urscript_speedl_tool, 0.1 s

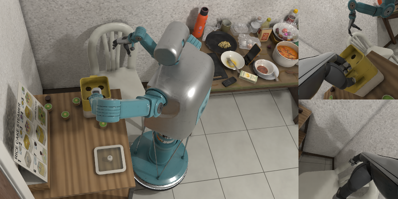R -4 1492 1416, 0 100 0, -88 0 47, 96, tips 15 -12 123, 21 106 124, 4 106 125. L -119 1445 986, -4 99 12, 20 13 -97, 17, tips 16 -31 124, 24 -63 125, 5 -63 126. Base. Camera 1624, 9 81 57, 99 -12 0

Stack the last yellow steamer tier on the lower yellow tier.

speedl(in_tool([0.000, 0.000, 0.000, 0.00, 0.00, 0.00]), a=5) # right
rq_move(0) # right
set_thumb([0.000, 0.000, 0.000]) # right
set_index([0.000, 0.000, 0.000]) # right
set_middle([0.000, 0.000, 0.000]) # right
speedl(in_tool([0.000, 0.000, 0.000, 0.00, 0.00, 0.00]), a=5) # left
rq_move(206) # left
set_thumb([0.000, 0.000, 0.000]) # left
set_index([0.000, 0.000, 0.000]) # left
set_middle([0.000, 0.000, 0.000]) # left
set_base([0.000, 0.000, 0.00])
